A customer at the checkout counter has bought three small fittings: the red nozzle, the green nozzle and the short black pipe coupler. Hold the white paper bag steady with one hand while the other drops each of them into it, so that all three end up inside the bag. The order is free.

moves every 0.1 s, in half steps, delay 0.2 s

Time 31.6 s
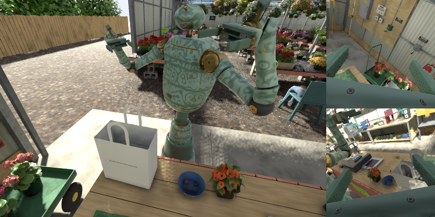C532 R443539470551511415414514451110e435591556 L532514365411511455454487588110e602577384

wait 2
L498500501
L491502503504502501500
L484502504506504500500
L479504506506504500500e490494493
L474506509509504499500e485496489
L467508511511506499500e484492491
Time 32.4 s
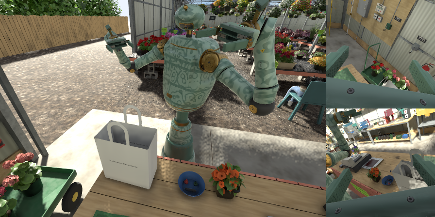C532 R442539470551511415414514451110e435591556 L529515365410513457456484588110e601576383

L463508512513506500500e484490491
L458512514515506498500e483490488
L455514518518508497500e481484488
L452514521518508497500e479484487
L449518522520506496500e477482487
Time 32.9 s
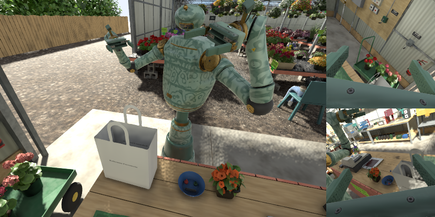C532 R443539470551511415414514451110e436591556 L520518368409518463460474588110e598574381

L449522524521506494500e477480487
L448522526521504494500e479478487
L448526526521504492500e479478487
L450530527522502490500e481476488
L452532527524500491500
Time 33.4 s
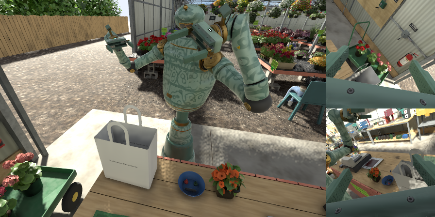C532 R442539470551511415414514451110e436591556 L506523375409530472462460583110e592569377

L454534526524498489500
L459538523523494486500e484468491
L464544521523492486500e489466495
L470546516523490486500e493468496
L476548511523486486500e495468496
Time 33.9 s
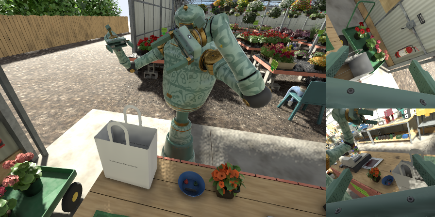C532 R442539470551511415414515451110e435591556 L494533381414545477454448572110e587562375

L479550506521482486500e495468496
L484554504521482486500e501468498
L492556498521480486500e504472499
L500556492521476486500e504474499
R502498501e500498500 L505556489521474487500e504476501
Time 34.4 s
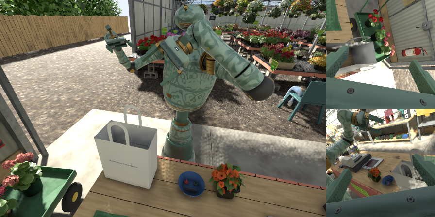C532 R442539470551511415414515451110e435591556 L488548383426562476435442550110e586552374

Re499500502 L509554486519472487500e508476502
L513554483518472489500e509480505
L518552482518470489500e509480505
L522552482516470490500e509484505
L525550480515470492500e511488505
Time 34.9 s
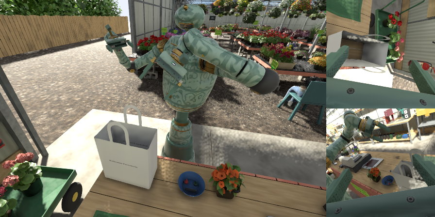C532 R442539470551511415414514451110e435591556 L490563379440575471420444521110e588546374

L527550479515470492500e511488505
L527544479513470491500e511488504
L529542482512472493500e511488505
L527540485512474495500e509494505
L527536485510476495500e511498504
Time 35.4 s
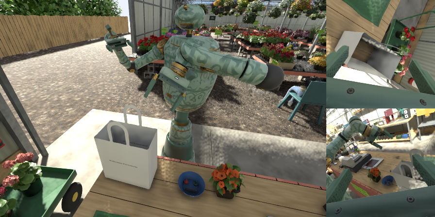C532 R442539470551511415414515451110e435591556 L497576373455583466414449491110e591543375

L525532487509478497500e509494505
L524528489507480496500e511496504
L521526492507482496500e508498502
L519522493507484498500e508500502
L514518494505488497500e506498502
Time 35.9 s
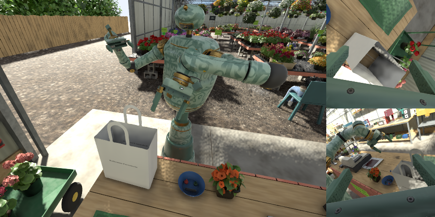C532 R442539470551511415414514451110e435591556 L503584370465587465417454469110e594542376

L514514496502490499500e506500502
L509510497502492499500e504498501
L506506500
hold
hold
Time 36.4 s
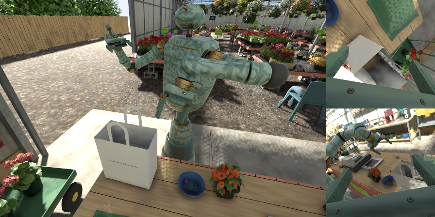C532 R442539470551511415414514451110e435591556 L506588368469588465419456461110e595542377

R504504495503504497460 L504506501499498498460
R507512485507506492460 L506516502499496496460
R510520474512510487460 L510530503498496493460
R511526464516516482472 L513544504497496491460
R513532456519520479500 L517556505495494488462
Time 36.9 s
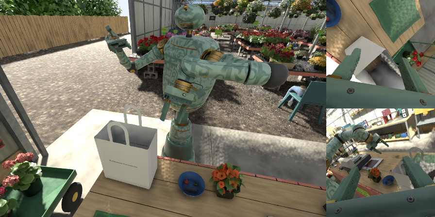C532 R443541468549512413413520454068e436591556 L507590369471589464419458460070e595542377

R516534455520520477500 L519564506496492486500
R516536455522520477500 L521568506496492484500
R515536457522520477500e508512475 L521568506495492484500
R515536457520520477500 L523570507495492484500
R516536455520520477500 L521568506495492484500
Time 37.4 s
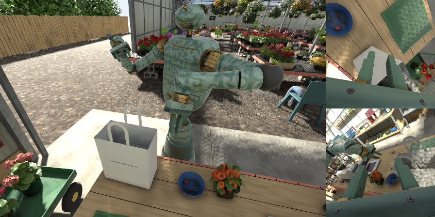C532 R447551455535521409414546478050e438595550 L512609370487590458417467456022e588543375

R518536455522520477500 L521568506495492484500
R517536457522520477500 L523570507495492482500
R515534457522520477500 L523568507496492484500
R515534457522520477500 L520568508496494484500
R517536457520520477500 L520568508495494484500
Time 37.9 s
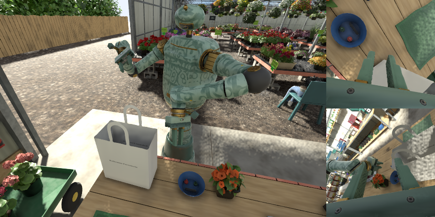C532 R451561442524532408425566504050e440596542 L518627372504589454416478451022e576546372

R517538457520520477500 L522568509495492484500
R517536457522520477500 L521568506495492484500
R517536459522520477500 L521568506496492484500
R517536457522520477500 L523568507496492484500
R519536458522520477500e503482463 L522566509496492484500e447540509
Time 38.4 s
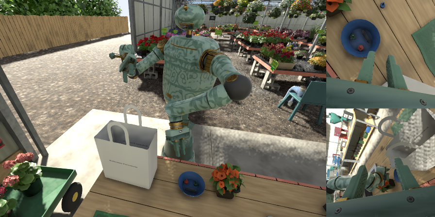C532 R455571430516545412444577530050e442596531 L524646373521584450417488446022e562555372

R519536458522520477500e492470470 L520566508495492484500
R517536459520520477500e490466472 L519562508494492486500
R516534463519518479500e495470469 L519554508495494488500
R517532465518516481500e499474468 L515546507497496489500
R515524473513514485500e501478475 L511534505499496491500
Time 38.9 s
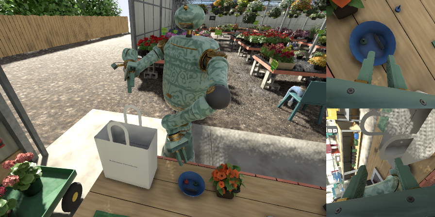C532 R459580420512557419466579551050e442591523 L529662375535578448420496440022e551564375

R510514482509510490500e501484484 L507522504
R504506493e500492492
L501502502500500500500
L500498500
hold
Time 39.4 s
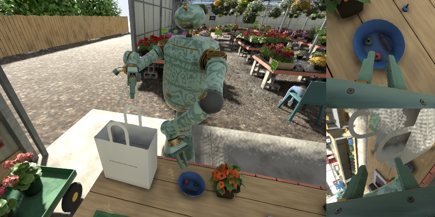C532 R462585414511564424479577561050e442586517 L531669376540576448421500439022e547571377

R500498500501500498500
hold
R501504496 L502506499
R504512487e497492497 L506518495
R506520475e501492490 L509534490502498501500
R505526464e512500481 L513548485
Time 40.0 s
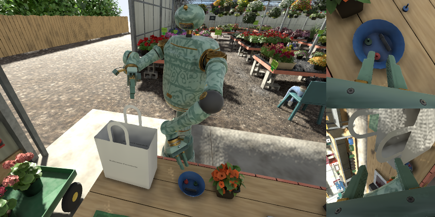C532 R462585414511564424480577561050e442585517 L531670376540576448421500439022e547572378

R509532457 L515554484501498502500
R507534456 L515552486
R505528462 L512546489
R505522470 L507536492
R504514480498500499460 L504530493
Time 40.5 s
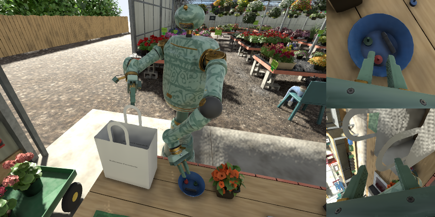C532 R463593403512564424480576561050e446586510 L535683372540577450422500437022e548581380

R502506492498500499460 L506526495
R502500501500500500460 L505518497
R499498502500500500488
L500500500
hold
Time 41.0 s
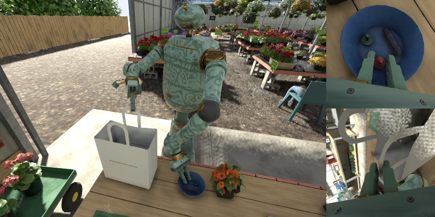C532 R464596399512563424480577561003e448587508 L536690370540577450422500437022e548585382

L500500500500498500478
hold
hold
hold
hold
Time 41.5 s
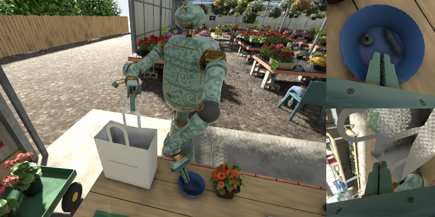C532 R464596399512563424480577561000e448587509 L536690370540577450423500437005e548585383

hold
R502502507
R505506516498500499500
R506512529494498500500
R507518540492498500500
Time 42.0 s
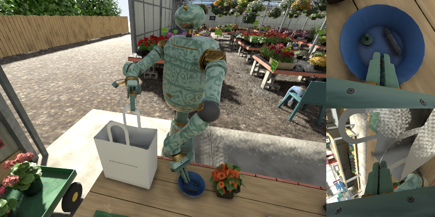C532 R464596400512563423480577561000e448588510 L536690370540577450423500437005e548585383

R509520545492496498500
R511522547492496498500
R511522547490496497500
R511522547490496497500
R509518540492496500500
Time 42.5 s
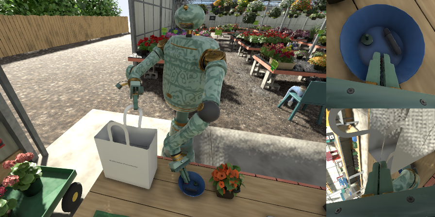C532 R466601411514557419479581554000e447598523 L536690370540577450423500437005e548585383

R507516533494498500500
R504510522496498499500
hold
R502500501
hold
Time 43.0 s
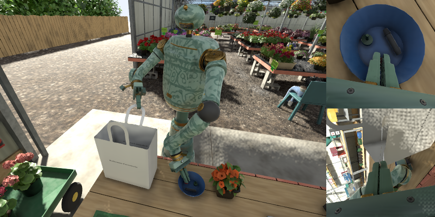C532 R468606420517552416479585549000e448604532 L536690370540577450423500437005e548585383

R502500501
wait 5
R501498502
hold
hold
hold
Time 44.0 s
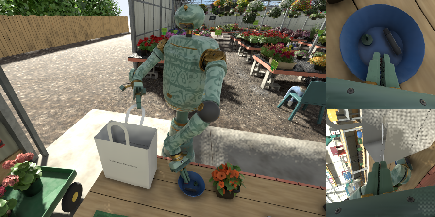C532 R468606420517552417479585549000e448604532 L536690370540577450423500437005e548585383

hold
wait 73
L499482504
L496462505501500502500
L492434506501500504500
L486414506501500509500
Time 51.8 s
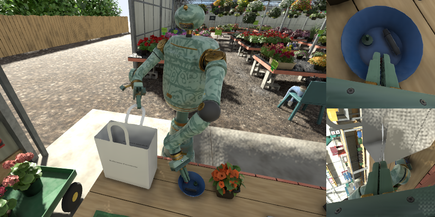C532 R468606420517552417479585549000e448604532 L535687371540577450423500437005e548584382

L473404506505498516500e533424468
L459402504507496525500
L451404502507496531500
L450406499508496536500
L448408499510496536500
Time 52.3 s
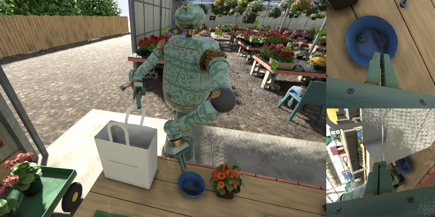C532 R468606420517552417479585549000e448604532 L527662372525586455425488435005e560564373

R502500501 L448408499510496536500
L446408500509496538500
L444406498509496538500e558468503
L444404498509498538500e551470505
L446404500509498538500
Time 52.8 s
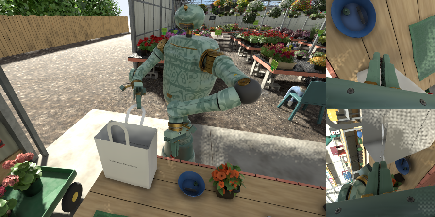C532 R468606420517552417479585549000e448604532 L513637372496593464434470431005e577554372

L443404501510496536500
L439406502510494535500
L428414509515492532500
L417426519521490527500
L406450528524486516500
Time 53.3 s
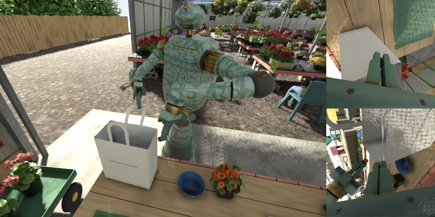C532 R468606420517552417479585549000e448604532 L496612373468590472450459424005e584550373

L401476537528484504500e404482492
L406504542531484495500e390486498
L413522545531486488500
L421540545530486484500
L426554542529486482500
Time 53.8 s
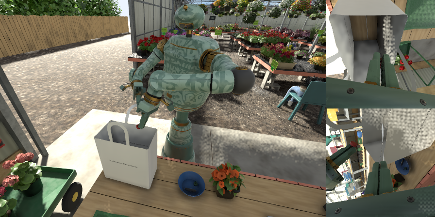C532 R468606420517552417479585549000e448604532 L472608383469595492462480410005e559546372

L437572535524488482500
L448588528520490483500
L468602517513492485500
L484610505505496489500
L499614498500498492500
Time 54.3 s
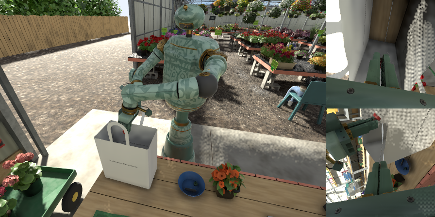C532 R468606420517552417479585549000e448604532 L456628391485598510471505404005e534557380

L506614494498500493500
L509614490496500493500
L509614490496500493500
L509610490495500494500
L509602490495500494500
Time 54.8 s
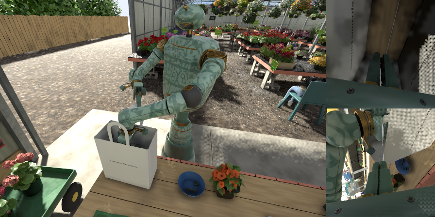C532 R468606420517553417479585549000e448604532 L456655391492599510473507404005e528570386

L509578492
L508552494497502497517
L506528495
hold
hold
